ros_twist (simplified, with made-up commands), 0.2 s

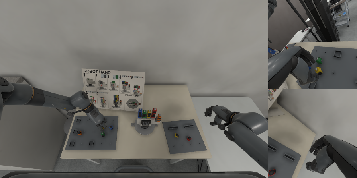R 392 -424 177, -1 0 -100, 100 -1 -1, 33, tips 17 22 124, 26 71 125, 6 72 124, -13 40 67. L 395 219 67, -1 0 -100, 60 80 -1, 33, tips 16 -22 123, 26 -72 124, 6 -71 125, -13 -40 66. Base. Head 0 53. Camera 124 0 801, 61 0 -79, 0 -100 0

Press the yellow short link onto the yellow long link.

right_twist: {linear: {x: 0.000, y: 0.000, z: 0.000}, angular: {x: 0.00, y: 0.00, z: 0.00}}
right_gripper: {position: 0.033}
right_thumb: {thumb_x: 0.000, thumb_y: 0.000, thumb_z: 0.000}
right_index: {index_x: 0.000, index_y: 0.000, index_z: 0.000}
right_middle: {middle_x: 0.000, middle_y: 0.000, middle_z: 0.000}
right_ring: {ring_x: 0.000, ring_y: 0.000, ring_z: 0.000}
left_twist: {linear: {x: 0.000, y: 0.000, z: 0.000}, angular: {x: 0.00, y: 0.00, z: 0.00}}
left_gripper: {position: 0.033}
left_thumb: {thumb_x: 0.000, thumb_y: 0.000, thumb_z: 0.000}
left_index: {index_x: 0.000, index_y: 0.000, index_z: 0.000}
left_middle: {middle_x: 0.000, middle_y: 0.000, middle_z: 0.000}
left_ring: {ring_x: 0.000, ring_y: 0.000, ring_z: 0.000}
cmd_vel: {linear: {x: 0.000, y: 0.000}, angular: {z: 0.00}}
head: {pan: 0.00, tilt: 0.00}
